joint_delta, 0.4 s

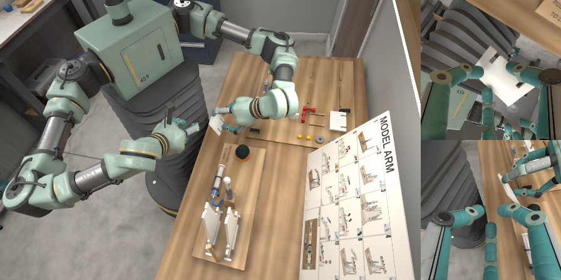R joints 82 51 -72 114 -71 82 -135, 373 -85 224, -33 74 -59, 89 3 -46, 24, tips 0 -20 147, 17 10 147, -17 10 147. L joints 78 22 -76 82 -98 135 12, 378 51 155, -77 -25 -59, 64 -25 -73, 40, tips 0 33 146, 18 -10 143, -24 -21 146. Torso joints 360. Base. Camera 807 -303 799, -49 33 -81, 69 71 -13

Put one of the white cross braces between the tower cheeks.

R500500500500499500500501t500500501i500500500m500500500 L475454522493549493341485t500491497i500500500m508511496 B500500500
